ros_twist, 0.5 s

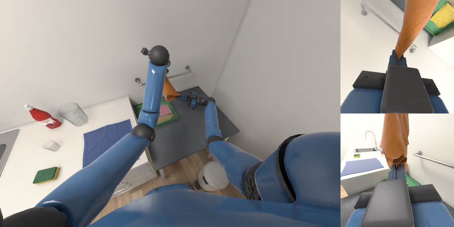R 657 -164 1083, 30 95 11, 92 -31 22, 5. L 696 -64 1266, 70 -7 -71, -36 82 -44, 6. Base. Head -10 52. Camera 105 -13 1631, 60 -11 -79, -17 -98 0

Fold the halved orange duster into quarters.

right_twist: {linear: {x: 0.020, y: -0.014, z: 0.064}, angular: {x: -0.54, y: -0.12, z: -0.08}}
right_gripper: {position: 0.005}
left_twist: {linear: {x: -0.017, y: 0.040, z: -0.064}, angular: {x: -0.43, y: -0.02, z: 0.12}}
left_gripper: {position: 0.005}
cmd_vel: {linear: {x: 0.000, y: 0.000}, angular: {z: 0.000}}
head: {pan: 0.00, tilt: 0.00}
